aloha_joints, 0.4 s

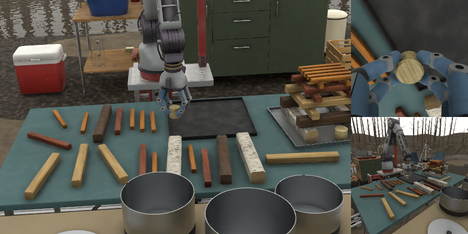R joints -8 21 133 -1 26 -56, 685 49 69, 0 -1 -100, 43 90 0, 21, tips 19 -19 146, 18 18 146, -18 18 146, -18 -19 146. Torso joints 357. Base. Camera 2272 8 820, -90 2 -44, 5 100 -4
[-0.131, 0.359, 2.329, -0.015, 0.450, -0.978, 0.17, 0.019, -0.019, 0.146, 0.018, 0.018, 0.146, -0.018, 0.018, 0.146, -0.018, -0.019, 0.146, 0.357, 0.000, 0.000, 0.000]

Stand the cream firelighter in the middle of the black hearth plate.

[-0.381, 0.362, 2.353, -0.002, 0.423, -0.741, 0.05, 0.018, -0.010, 0.143, 0.018, 0.005, 0.141, -0.018, 0.007, 0.142, -0.018, -0.007, 0.142, 0.357, 0.000, 0.000, 0.000]
